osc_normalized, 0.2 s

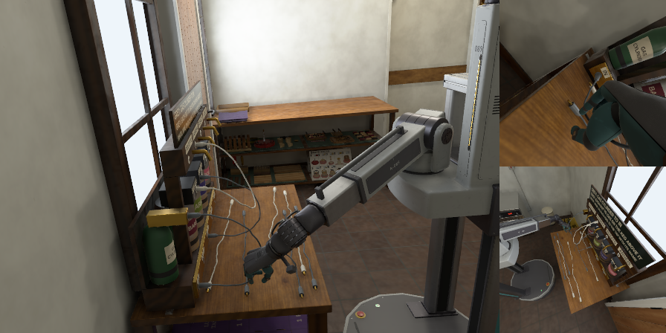R 650 246 48, 1 -35 -94, 100 4 0, 9, tips 15 28 122, 15 68 123, 6 37 87, -9 31 78, -19 32 71. Base. Camera 620 1231 798, 2 -94 -34, -100 1 -8

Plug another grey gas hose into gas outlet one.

[0.149, -0.002, -0.083, 0.004, -0.002, 0.007, 0.80, 0.000, 0.000, 0.000, 0.000, 0.000, 0.000, 0.000, 0.000, 0.000, 0.000, 0.000, 0.000, 0.000, 0.000, 0.000, 0.000, 0.000, 0.000]
